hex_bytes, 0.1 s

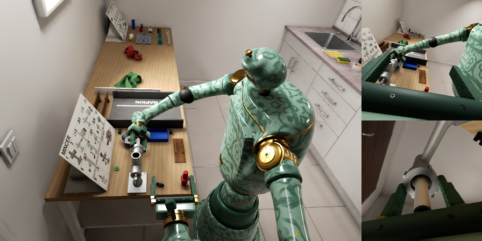R -133 868 802, 8 0 -100, 77 63 7, 59. L 28 647 464, -9 0 100, 100 0 9, 110. Base. Camera 1811, 5 65 76, 100 -8 0

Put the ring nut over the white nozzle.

7FC7F68017FF800A8A8ED800800800800800800000800800800
